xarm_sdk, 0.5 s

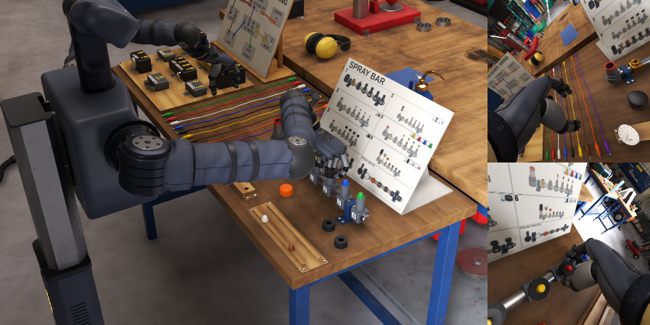R 617 -80 951, 1 0 -100, 56 -83 0, 26, tips 13 25 125, 24 66 125, 6 66 125, -10 41 57, -22 41 51. L 496 327 1062, 0 0 -100, -98 -18 0, 60, tips 15 -9 124, 24 -84 125, 6 -85 126, -10 -40 66, -21 -39 60. Base. Camera -232 -1348 1985, 35 76 -55, 89 -45 -5
right.set_servo_cartesian([616.9, -80.1, 950.7, 179.9, -0.5, 34.3])
right.set_gripper_position(230)
right.move_thumb(13.1, 25.0, 124.8)
right.move_index(24.1, 66.0, 125.3)
right.move_middle(5.8, 66.0, 125.1)
right.move_ring(-9.8, 41.5, 56.6)
right.move_little(-21.6, 41.5, 51.3)
left.set_servo_cartesian([495.9, 327.2, 1062.3, -179.8, 0.0, -79.5])
left.set_gripper_position(534)
left.move_thumb(14.7, -9.0, 124.4)
left.move_index(23.9, -84.0, 125.4)
left.move_middle(5.9, -84.6, 125.5)
left.move_ring(-10.3, -40.2, 66.2)
left.move_little(-21.2, -39.5, 59.8)
base.move(0.0, 0.0, 0.0)

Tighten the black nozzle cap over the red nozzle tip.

right.set_servo_cartesian([617.3, -80.0, 950.8, 180.1, 0.0, 42.3])
right.set_gripper_position(293)
right.move_thumb(13.4, 21.4, 124.8)
right.move_index(24.5, 70.4, 125.3)
right.move_middle(5.8, 70.6, 125.4)
right.move_ring(-9.2, 40.8, 57.3)
right.move_little(-21.3, 41.5, 51.2)
left.set_servo_cartesian([496.2, 327.2, 1061.9, -179.8, -0.1, -79.5])
left.set_gripper_position(532)
left.move_index(23.9, -84.2, 125.4)
left.move_middle(5.9, -84.7, 125.5)
left.move_ring(-10.3, -40.2, 66.1)
left.move_little(-21.7, -39.3, 59.2)
base.move(-0.1, 0.0, 0.0)
